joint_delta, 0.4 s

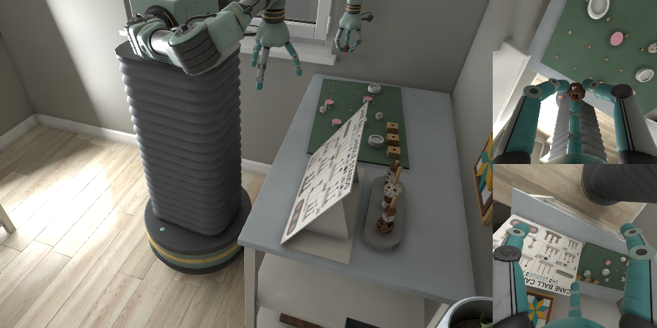R joints 105 37 -78 111 -119 133 119, 424 -157 371, 0 0 -100, 0 100 0, 142, tips 0 -82 147, 71 41 147, -71 41 147. L joints 94 62 -94 76 -123 109 -38, 520 488 214, 0 0 -100, 95 -30 0, 25, tips 0 22 146, 16 -9 146, -19 -11 146. Torso joints 397. Base. Camera 772 -1079 857, -32 69 -65, 91 42 0

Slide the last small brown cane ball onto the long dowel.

L539498495521489546510485t500490496i488507494m511507495 B500500500
